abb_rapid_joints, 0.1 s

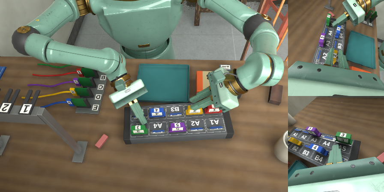R joints 129 26 -102 104 -143 60 53, 690 -11 57, 70 38 -60, 47 -88 -1, 0. L joints 108 36 -58 68 -99 109 -91, 673 153 107, -3 -73 -68, -100 3 1, 16. Torso joints 79. Camera 1034 50 724, -55 -7 -83, 4 99 -11
T_ROB_R: MoveAbsJ [128.6,26.1,-102.3,104.4,-143.5,60.4,52.6], vmax, fine, tool0;
T_ROB_R: g_MoveTo 0.0;
T_ROB_L: MoveAbsJ [107.5,36.5,-58.0,68.1,-99.5,109.0,-91.0], vmax, fine, tool0;
T_ROB_L: g_MoveTo 15.5;
Set_torso [79.4];

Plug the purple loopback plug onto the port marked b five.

T_ROB_R: MoveAbsJ [128.1,25.9,-102.6,103.9,-142.9,60.2,52.2], vmax, fine, tool0;
T_ROB_R: g_MoveTo 0.2;
T_ROB_L: MoveAbsJ [111.3,30.7,-61.7,61.4,-102.4,109.8,-92.2], vmax, fine, tool0;
T_ROB_L: g_MoveTo 34.0;
